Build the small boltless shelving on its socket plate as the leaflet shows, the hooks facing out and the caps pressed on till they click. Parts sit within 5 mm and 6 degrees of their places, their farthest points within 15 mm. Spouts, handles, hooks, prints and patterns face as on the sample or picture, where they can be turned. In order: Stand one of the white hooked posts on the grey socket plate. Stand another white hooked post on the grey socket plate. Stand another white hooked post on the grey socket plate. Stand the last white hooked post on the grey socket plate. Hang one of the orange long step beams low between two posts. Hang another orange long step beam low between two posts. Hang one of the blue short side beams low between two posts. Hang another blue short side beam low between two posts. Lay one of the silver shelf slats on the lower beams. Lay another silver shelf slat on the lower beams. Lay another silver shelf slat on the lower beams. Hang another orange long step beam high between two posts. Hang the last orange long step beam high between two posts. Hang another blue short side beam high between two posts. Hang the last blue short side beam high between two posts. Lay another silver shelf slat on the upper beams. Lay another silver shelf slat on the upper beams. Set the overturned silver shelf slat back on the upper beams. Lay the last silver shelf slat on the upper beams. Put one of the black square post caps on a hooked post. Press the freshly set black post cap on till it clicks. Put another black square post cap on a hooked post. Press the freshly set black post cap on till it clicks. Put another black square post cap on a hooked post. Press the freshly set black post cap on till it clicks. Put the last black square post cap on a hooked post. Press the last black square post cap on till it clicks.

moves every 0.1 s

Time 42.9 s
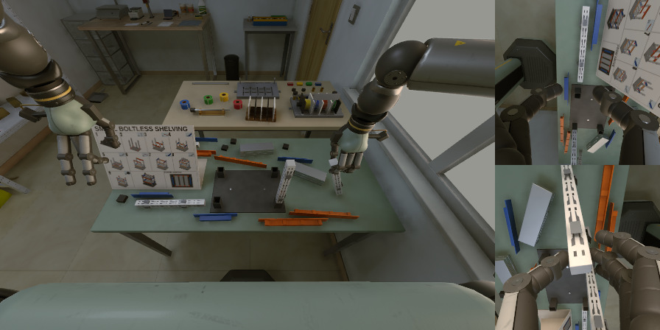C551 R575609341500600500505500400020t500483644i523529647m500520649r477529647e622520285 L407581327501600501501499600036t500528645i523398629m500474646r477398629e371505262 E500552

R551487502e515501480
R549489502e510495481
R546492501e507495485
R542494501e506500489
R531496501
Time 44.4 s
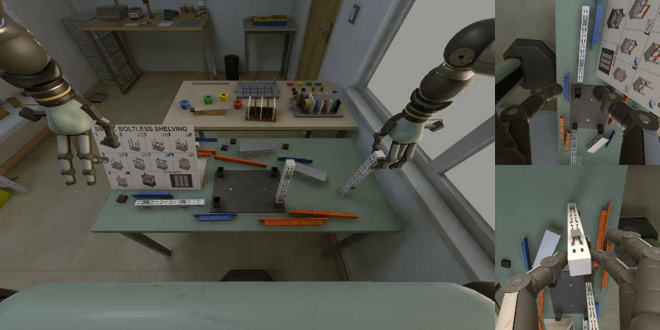C551 R606603342501600500505500400020t500481645i523556649m500519648r477556649e629520273 L407581327501600501501499600036t500528645i523398629m500474646r477398629e371505262 E500552

Rt500520491i500531491m500466482r500531491
Ri500501500m500468484r500501500
Rt500522490i500493504m500467483r500493504
Ri500493504m500466482r500493504
Rt500522490i500494503r500494503
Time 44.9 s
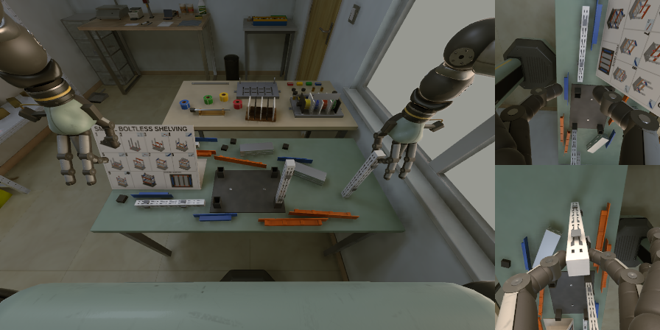C551 R606603342501600500505500400018t500481644i523583642m500517648r477583642e629520273 L407581327501600501501499600036t500528645i523398629m500474646r477398629e371505262 E500552

Ri500495502m500465482r500495502
R500497499
R500492499
R500486499
R499480499e494487500
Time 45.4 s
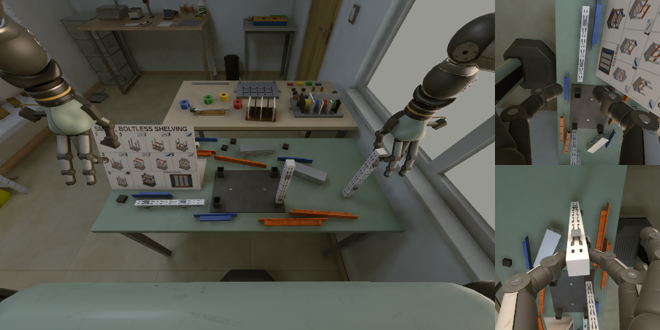C551 R606600342501600500505500400018t500481644i523578644m500517648r477578644e629519273 L407581327501600501501499600036t500528645i523398629m500474646r477398629e371505262 E500552

R499477498500499500500e492482499
R498483496500495500500e494487499
R496493494499490500500e498495499
R494497493499485501500e499498499
R492497492499481501500e499497498
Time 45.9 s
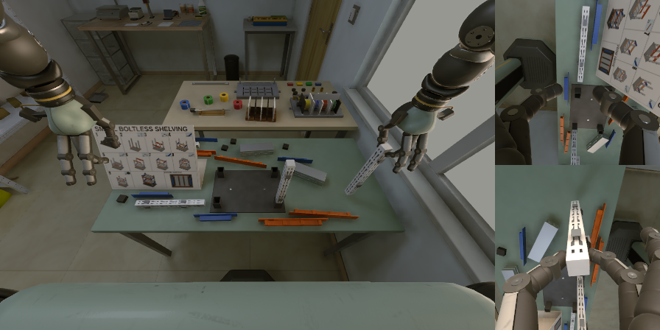C551 R605594341500600500519500402018t500481644i523578644m500517648r477578644e627514271 L407581327501600501501499600036t500528645i523398629m500474646r477398629e371505262 E500552

R489495489499478501500e499495497
R487491488499477501500e498492497
R484489486499474501500e496490497
R481489485498470501500e495489497
R480489484498469501500e494489498
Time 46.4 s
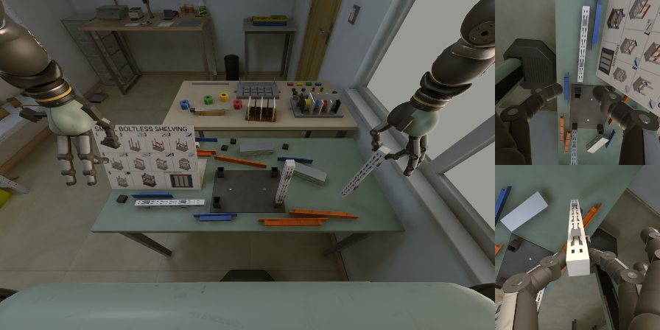C551 R597590334499600497563498422018t500481644i523578644m500517648r477578644e626510269 L407581327501600501501499600036t500528645i523398629m500474646r477398629e371505262 E500552

R481488484498469501500t500523489i500499501m500466483r500499501e494488498
R481488484498469502500e493488498
R481489484498469502500e493489498
R483490485498472501500
R485490487498475501500
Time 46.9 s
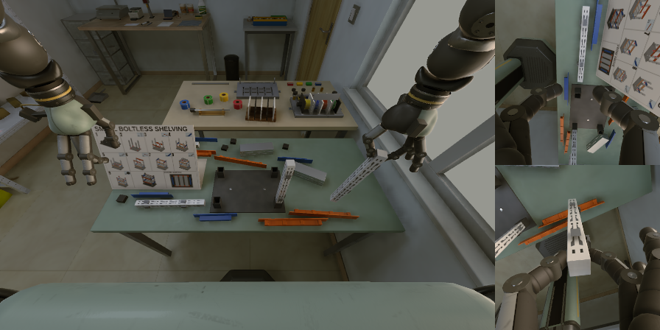C551 R587585326500600493595498470018t500482644i523578645m500518648r477578645e623504267 L407581327501600501501499600036t500528645i523398629m500474646r477398629e371505262 E500552

R488491490499480501500
R490492492498485501500
R492493493498489500500
R494494495498492500500e492491502
R496496497e494493501
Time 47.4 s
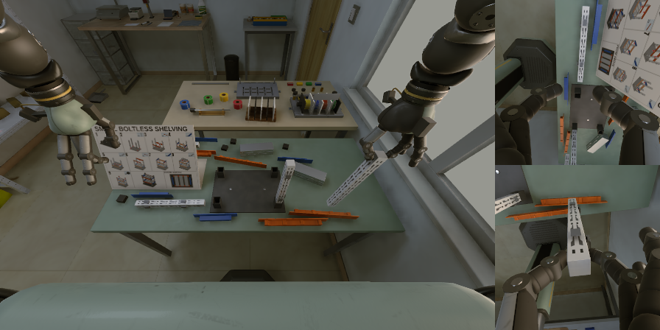C551 R582581322502600490600498497018t500482644i523577645m500518648r477577645e620500267 L407581327501600501501499600036t500528645i523398629m500474646r477398629e371505262 E500552

R498498498500499500500
hold
hold
hold
B502502500
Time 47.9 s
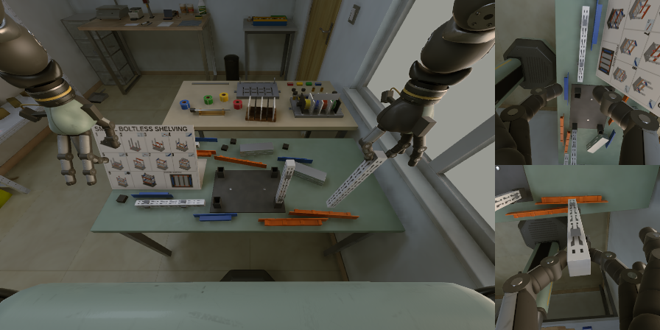C551 R581581322502600490600498498018t500482644i523577645m500518648r477577645e620500267 L407581327501600501501499600036t500528645i523398629m500474646r477398629e371505262 E500552

R500498499 B508508500
B517516500
B526525500
B533532500
B539538500
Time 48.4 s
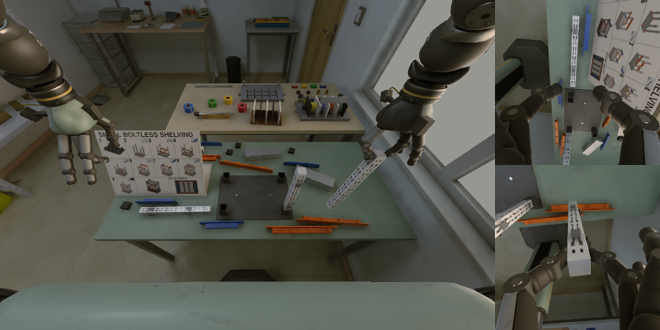C551 R581581323502600490600498498018t500482644i523577645m500518648r477577645e618500269 L407581328500600501501499600036t500528645i523398629m500474646r477398629e370505263 E500552

B543542500
B545544500
B546544500
B545544500
B541541500
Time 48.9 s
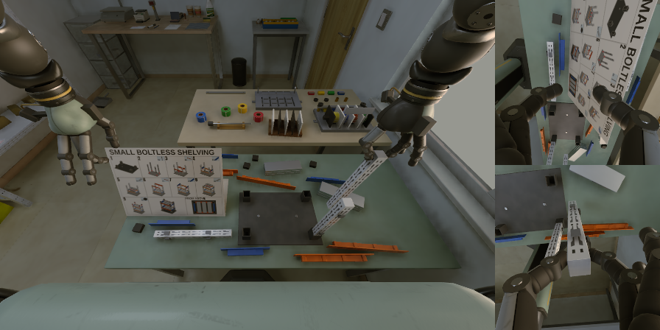C551 R581581322502599490600498498018t500482644i523577645m500518648r477577645e620500267 L407581327501600501501499600036t500528645i523398629m500474646r477398629e371505262 E500552

B537537500
B531530500
B524523500
B516515500
B508507500
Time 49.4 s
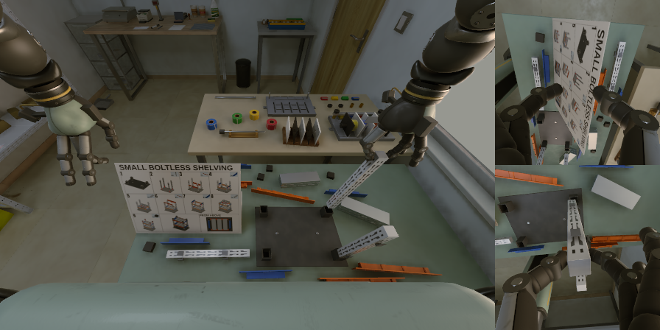C552 R582581322502599490600497498018t500482644i523577645m500518648r477577645e621500266 L408581326501600501501499600036t500528645i523398629m500474646r477398629e372505261 E500552

hold
hold
hold
hold
Rm500466483
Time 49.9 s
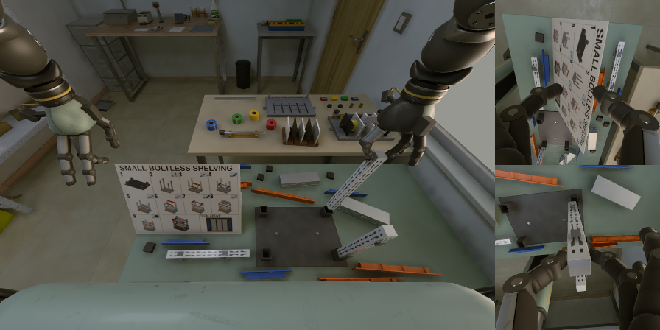C551 R581581322502600490600498498018t500482644i523577645m500518648r477577645e619500268 L407581327501600501501499600036t500528645i523398629m500474646r477398629e371505263 E500552

hold
hold
hold
R501505496
R500511495
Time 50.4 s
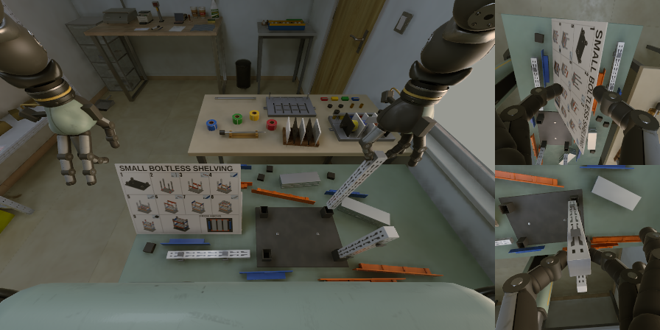C551 R581582322502600490600498498018t500482644i523577645m500518648r477577645e620500267 L407581327501600501501499600036t500528645i523398629m500474646r477398629e371505262 E500552

R500513496
R500511498
R500507499500499500500
hold
R500499498
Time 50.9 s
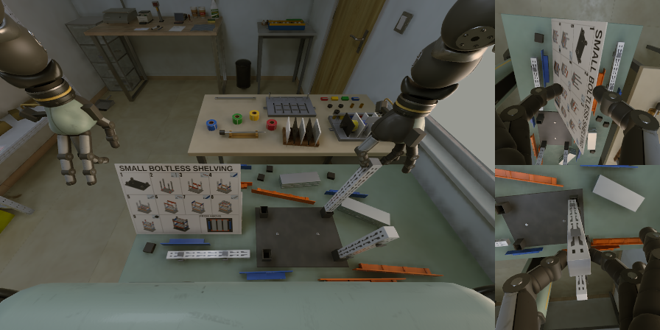C551 R581587321502599490600498499018t500482644i523577645m500518648r477577645e622503268 L407581327501600501501499600036t500528645i523398629m500474646r477398629e371505262 E500552

hold
hold
hold
R499500500500500499500
R498501500499501498500
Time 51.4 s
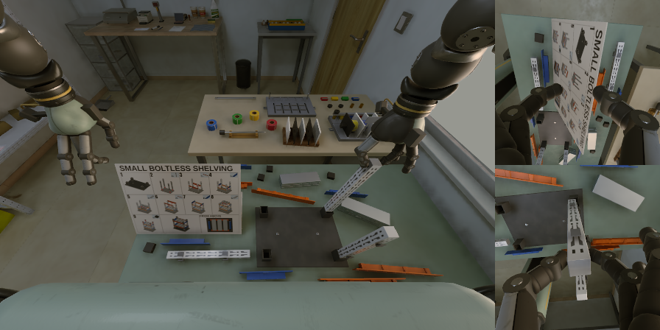C551 R581587321503599490600497499018t500482644i523577645m500518648r477577645e621503269 L407581327501600501501499600036t500528645i523398629m500474646r477398629e371505262 E500552

R498501500499501498500
hold
R499500499500500499500
hold
R500499499
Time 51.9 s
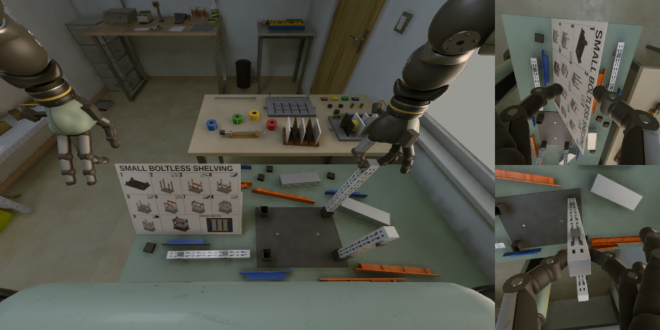C551 R580588322505599489600495498018t500482644i523577645m500518648r477577645e620502271 L407581327501600501501499600036t500528645i523398629m500474646r477398629e371505262 E500552

hold
hold
R501500498
R502501498
R502502498
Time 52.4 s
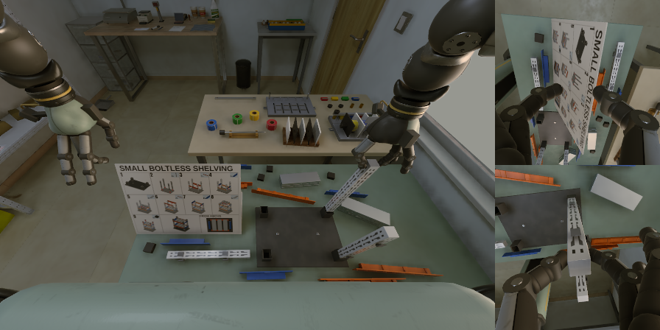C551 R581589321505599489600495498018t500482644i523577645m500518648r477577645e620502270 L407581327501600501501499600036t500528645i523398629m500474646r477398629e371505262 E500552

R501502498t500523488m500467484
R500504498
R500505499
R500505499m500464483
R501506498499500500500t500525487m500459478
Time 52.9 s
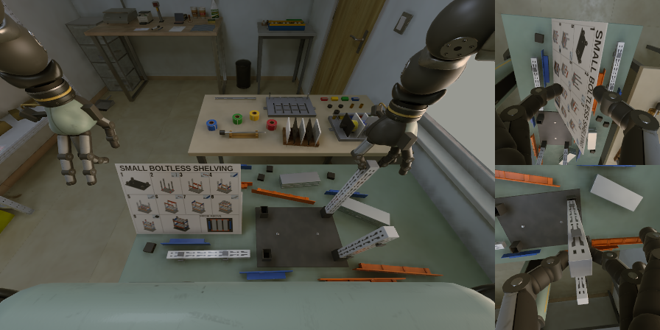C551 R581590322505599489600494498018t500484643i523577645m500519648r477577645e621503271 L407581327501600501501499600036t500528645i523398629m500474646r477398629e371505263 E500552

R501507498t500527485m500456475
hold
Rm500455474
Rt500527485
hold
Rm500454473
hold
R502501498
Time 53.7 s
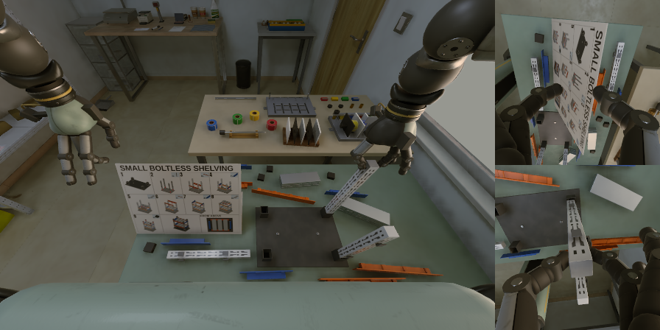C551 R581590322506599489600494498017t500484642i523577645m500519648r477577645e620503272 L407581327501600501501499600036t500528645i523398629m500474646r477398629e371505263 E500552

R502497498
R501496499
R501496500
R501497500
R501499500t500525486m500456474
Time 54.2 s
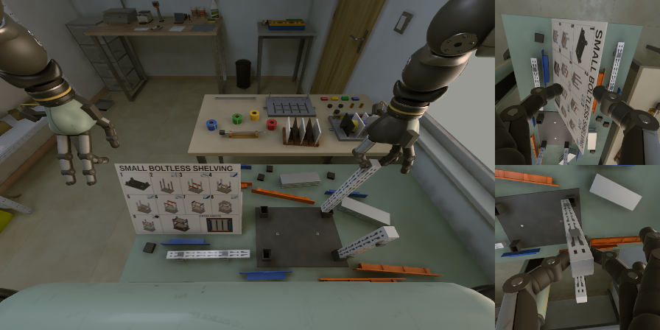C551 R581589322505599488600494498017t500484642i523577645m500519649r477577645e620502271 L407581327501600501501499600036t500528645i523398629m500474646r477398629e371505262 E500552

R500503500t500525487m500457475
R500505499t500524487m500457476
R500505499
R501505499t500524488
R501506499m500457476
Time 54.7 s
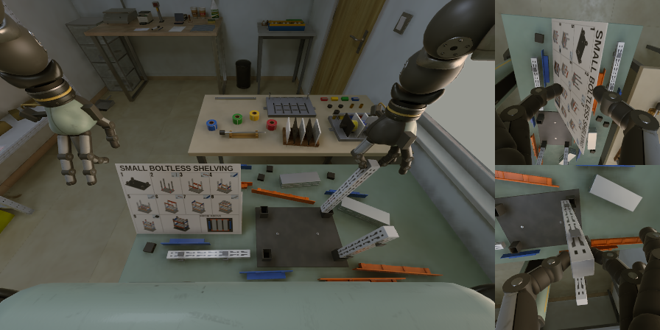C551 R582590323506599489600494498017t500485642i523577645m500520648r477577645e620503272 L407581327501600501501499600036t500528645i523398629m500474646r477398629e371505263 E500552

hold
hold
R501501498
R501496498t500524488m500455475e498496498
R502495498
R502495498
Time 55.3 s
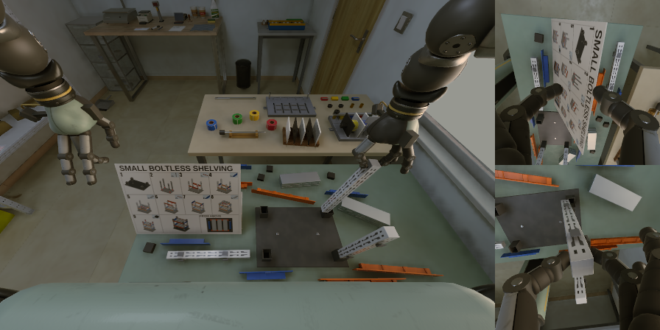C551 R582590322505599488600494498017t500484642i523577645m500520649r477577645e620502271 L407581327501600501501499600036t500528645i523398629m500474646r477398629e371505262 E500552

R503497498t500524488m500457475
R505498499
R506498499t500523488m500458476
R506498499
R505499499
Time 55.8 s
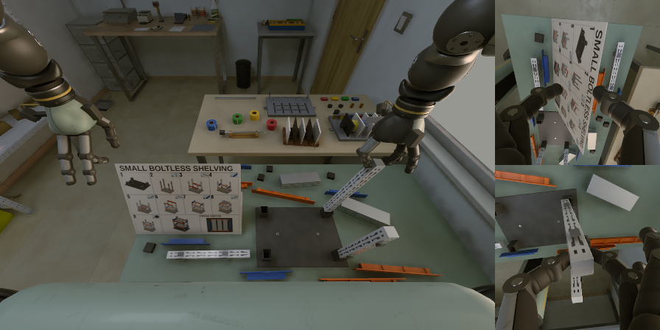C551 R584589322505599488600494498017t500484642i523577645m500520649r477577645e621503270 L407581327501600501501499600036t500528645i523398629m500474646r477398629e371505262 E500552

R505499499
R504499499
R503500499
R502503499
R501505499
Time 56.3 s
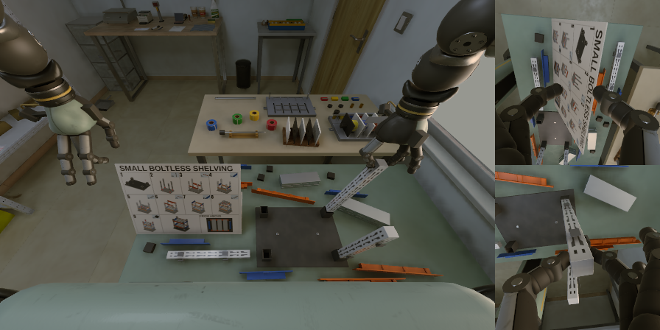C551 R586590322505599488600494498017t500484642i523577645m500520649r477577645e622504269 L407581327501600501501499600036t500528645i523398629m500474646r477398629e371505262 E500552

R500505499
R499504498
R499502498
hold
R500500499
hold
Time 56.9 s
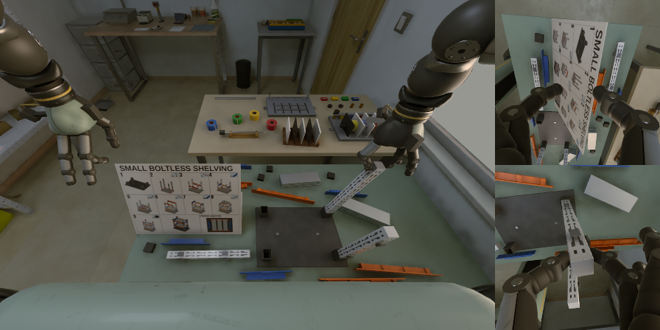C551 R586592322505599488600494498017t500484642i523577645m500520649r477577645e622505270 L407581327501600501501499600036t500528645i523398629m500474646r477398629e371505262 E500552

hold
hold
R498500498
R495501498t500522489
R493501499
R492501499
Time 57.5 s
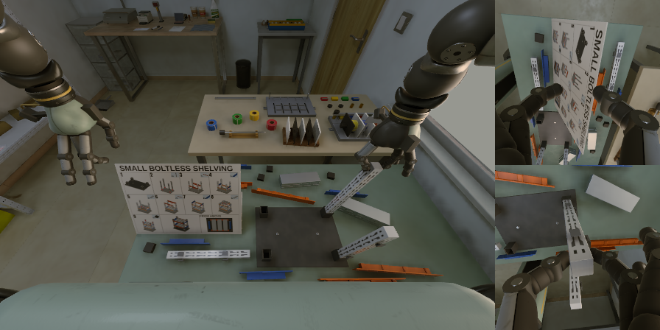C551 R584593322506599488600494498017t500484642i523577645m500520649r477577645e621504271 L407581327501600501501499600036t500528645i523398629m500474646r477398629e371505262 E500552

R492501498
R492502498
R493505499
R495508499t500524488m500458476
R498512498
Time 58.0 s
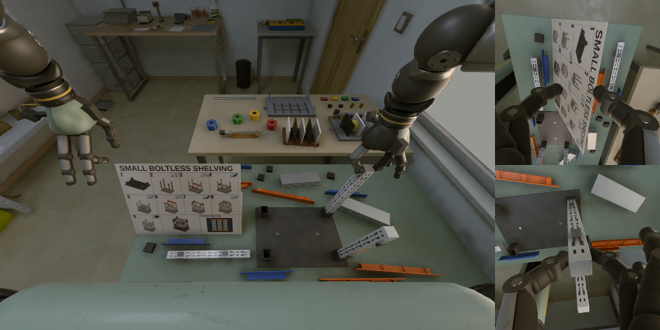C551 R581595322506599488600494498018t500483643i523577645m500519648r477577645e620505273 L407581327501600501501499600036t500528645i523398629m500474646r477398629e371505262 E500552

R499515498t500525487m500457475e500504505
R500515499
R500511499
R500506499
hold
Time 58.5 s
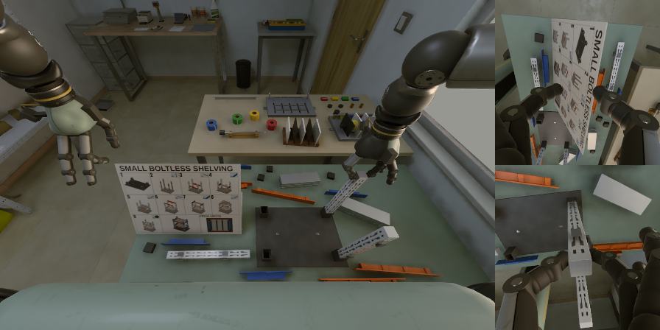C551 R580603322506599488600494498018t500483643i523577645m500519648r477577645e621507275 L407581327501600501501499600036t500528645i523398629m500474646r477398629e371505262 E500552

hold
R500500498t500519491m500466484 L500503505t500502500m500498501
R500500499500500500500t500507497m500488496 L500507514t500505500m500494501
Rt500499500m500500501 L501513527499499500500t500509499m500491500
Rm500501500 L501519539498499500500t500509500m500491500
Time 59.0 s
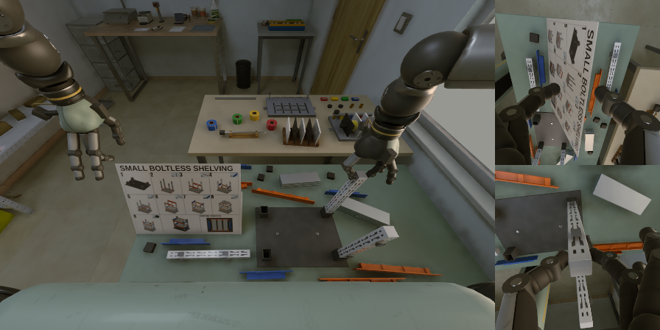C551 R580602322506599488600493498020t500482643i523577645m500520649r477577645e621507276 L407584334501600500500500600044t500531645i523398629m500470647r477398629e374505269 E500552

Rt500499500 L501525548498499500500
R501499499m500500499 L501528554499499500500t500504500e533504549
R501493498t500497500m500502499 L501529555499499500500e537510551
R501485498t500492501i500508496m500507499r500508496 L501530554499499501500e534524552
R500475498t500488501i500514492m500507498r500514492 L501536544
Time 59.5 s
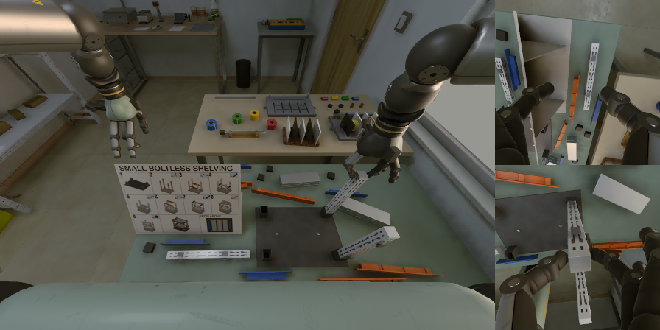C551 R580599321506599488600494498026t500479643i523578645m500523648r477578645e620506274 L408599362500600495498505600056t500538645i523398629m500464647r477398629e391510294 E500552

R500469499501500500500t500491501i500514492m500504499r500514492 L500544531500500500500e518536535
R503472500502500501500t500495501i500513491m500500499r500513491 L499553518e508540526
R508480503503500502500t500500501i500512492r500512492 L499558507e498545518
R517481506506500502500i500510493r500510493 L500563501e495546513
R522480508508500503500i500507494m500499500r500507494 L500563499e496546510
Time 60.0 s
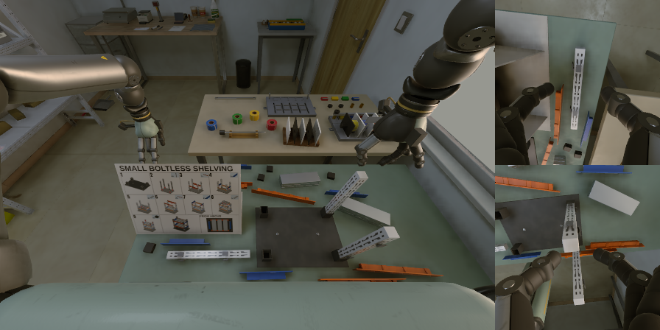C551 R585586323504600494600496498037t500471645i523599632m500527647r477599632e623503266 L408630372501600494498506600057t500538645i523398629m500464647r477398629e395532307 E500552

R518484506506500503500 L500558498e500545509
R513490504504500502500t500501500 L500554498e504540508
R506495502i500504496r500504496 L500542499e506529506
R501498500501501500500i500504496r500504496 L500532498e505523504
Ri500504496r500504496 L499522498e504515504
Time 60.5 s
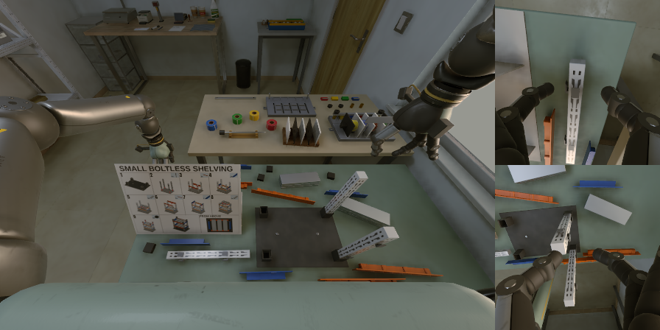C551 R590582326500600501600500497036t500473645i523599632m500526647r477599632e627506261 L408656372501600494498506600057t500538645i523398629m500464647r477398629e395550310 E500552

L499515499e506510503
L500508499e505507503
Le503504503
Ri500504496r500504496
hold
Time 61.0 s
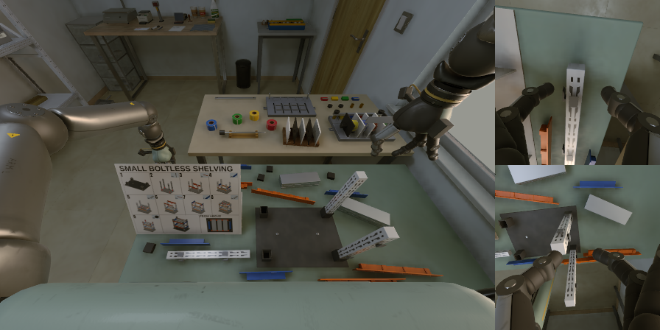C551 R590582326500600501600500497036t500473645i523598633m500526647r477598633e627506261 L408661373501600495498505600057t500538645i523398629m500464647r477398629e396553311 E500552

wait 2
Ri500506494r500504496
R499498499 L499499498
Ri500504496
Ri500504496
Rr500504496
Ri500504496
hold
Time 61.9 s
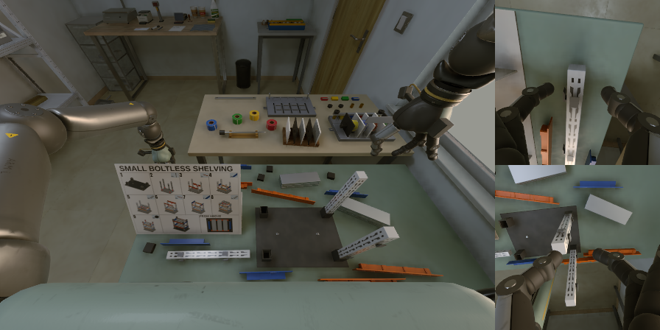C551 R590581326500600501600500497035t500473645i523598633m500526647r477597634e627505261 L408661372501600495498505600057t500538645i523398629m500464647r477398629e396553311 E500552

L500501498t500496500m500504500
L501506497500499500500t500493500m500507500
Ri500504496r500504496 L502511497t500490500m500510500
L501516497t500488500m500512500
L500516497t500488500m500512500
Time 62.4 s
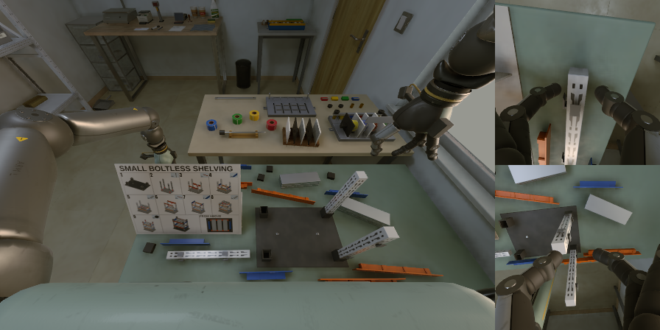C551 R590581326500600501600500497035t500473645i523598633m500526647r477597634e627505261 L408666371501600495497505600036t500528645i523398629m500475647r477398629e396556311 E500552

L500513498t500487500m500512500
Ri500506494r500504497 L500509498t500498499m500503499
L500504498t500494498i500502502m500509497r500502502
L500502499t500492497i500505504m500513495r500505504
Ri500504496r500504496 Lt500489496i500506505m500516494r500506505
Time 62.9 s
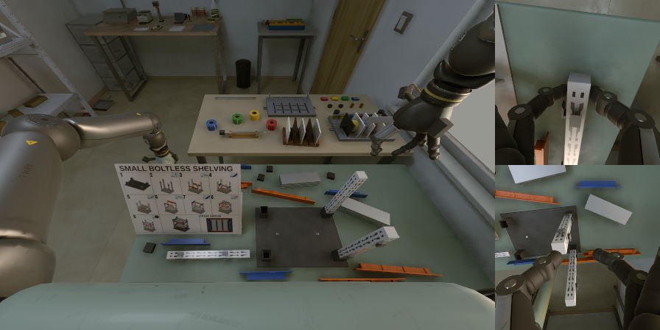C551 R590581326500600501600500497035t500473645i523599632m500526647r477599632e627505261 L408670371501600495497505600021t500521644i523400631m500483646r477400631e397559312 E500552

Lt500490497i500506505m500514495r500506505
Rr500504497 Li500506505m500514495r500506505
Li500507505r500507505
Li500507504r500507505
Ri500504496 Li500507504r500507504
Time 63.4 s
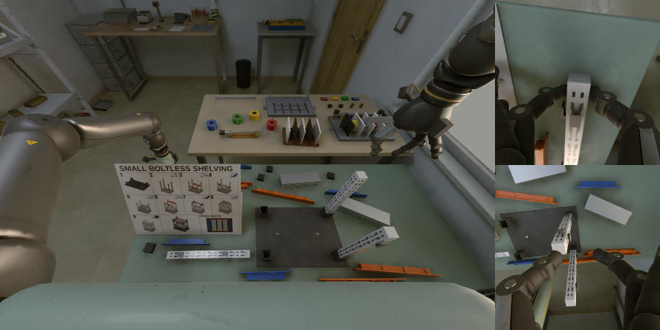C551 R590581326500600501600500497035t500473645i523598633m500526647r477603629e626505261 L408670371501600495497505600020t500520644i523410638m500483646r477410639e397559312 E500552

Li500507504r500507504
Li500507504r500507504
L500496498i500506503r500507504
Ri500504496 L501490498i500506503r500507504
L503479499501500499500i500505503
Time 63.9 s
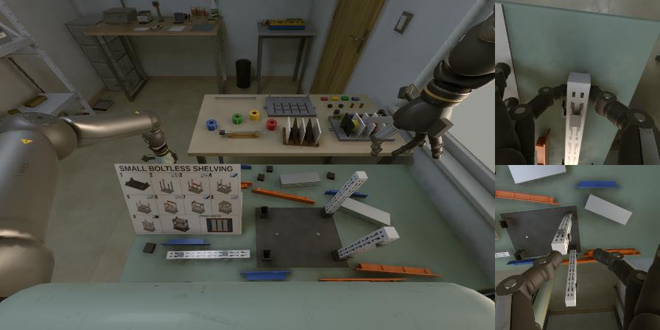C551 R590581326500600501600500497035t500473645i523598633m500526647r477603629e627505261 L409667371501600495497505600020t500521644i523419643m500483646r477420644e397558311 E500552

L506466499
L510457499
Ri500504496 L514453500
Ri500506494 L518454500
L523451500501500500500
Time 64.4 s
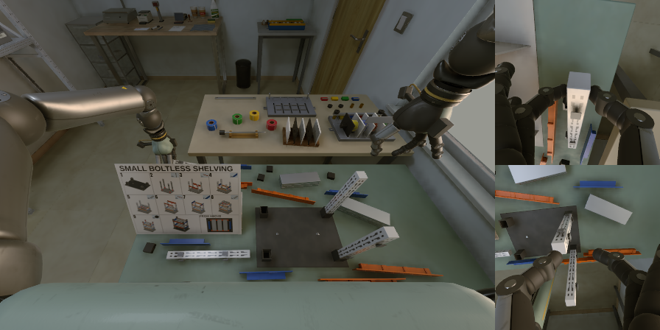C551 R590581326500600501600500497035t500473645i523598633m500526647r477603629e627505261 L416644371501600496497504600020t500521644i523422645m500483646r477422645e393545309 E500552

L527451499
Ri500504496 L531451500501500500500e511474502
L536454500e517473504
L540457500501500500500e523469505
L542462501e526473506
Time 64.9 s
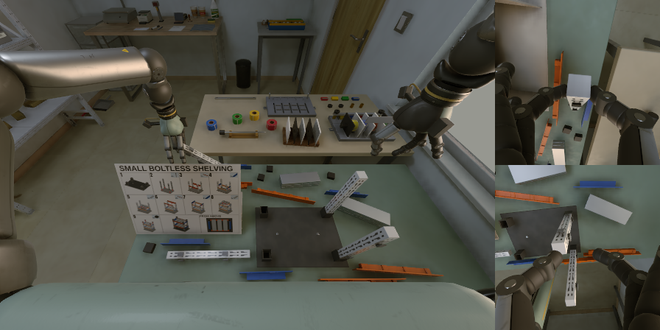C551 R590581326500600501600500497035t500473645i523598633m500526647r477603629e626505261 L435619372501600499497501600020t500521644i523422645m500483646r477422645e399530309 E500552

L543467501501500500500e529475506
Ri500504496 L544472500e530480506
L545475500501500499500e531484506
L546480500501500499500e534484505
L547483500e537487506
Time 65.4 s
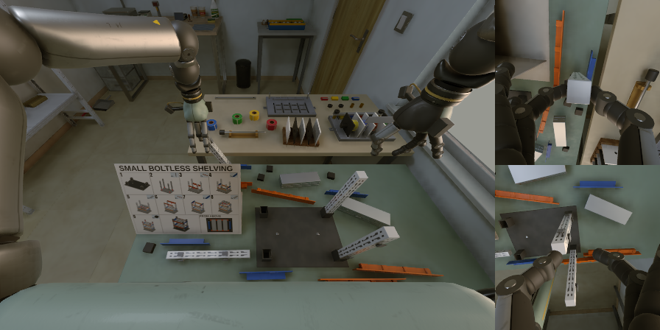C551 R590581326500600501600500497035t500473645i523598633m500526647r477603629e626505261 L460606372501600500497500600020t500521644i523422645m500483646r477422645e415518312 E500552

Ri500504496 L544487500501500500500e535494507
L543491501e534499507
L535494500e529501505
L523496499
Ri500504496 L511497499501500499500
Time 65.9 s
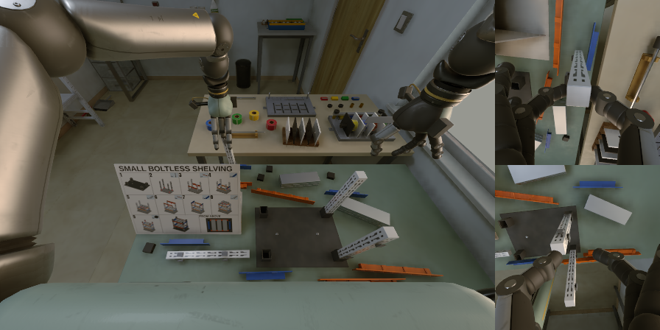C551 R590581326500600501600500497035t500473645i523598633m500526647r477603629e626505261 L478603372501600501497499600020t500520644i523422645m500483646r477422645e430516314 E500552

L504498499
hold
L499498498
Ri500504496
hold
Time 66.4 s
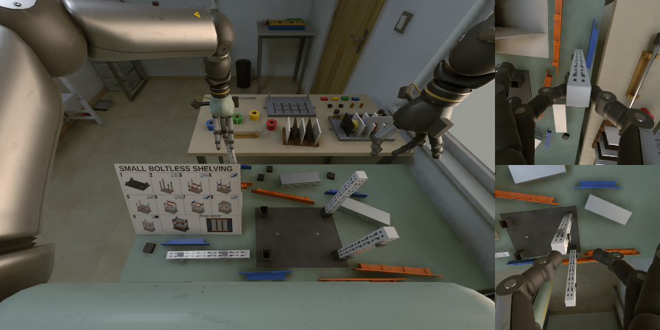C551 R590581326500600501600500497035t500473645i523598634m500526647r477603629e626505261 L479603372501600502497499600020t500520644i523422645m500483646r477422645e431516315 E500552

hold
hold
hold
Ri500504496 L498499499
hold
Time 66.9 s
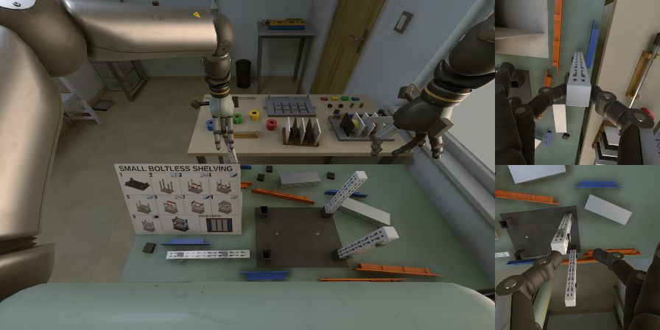C551 R590581326500600501600500497035t500473645i523597634m500526647r477603629e626505261 L479603373501600502497498600020t500520644i523422645m500483646r477422645e431516315 E500552

hold
L498498498
Ri500504497
L499497499t500487495i500499499m500519492r500499499
L499492499t500476489i500496498m500534481r500497498
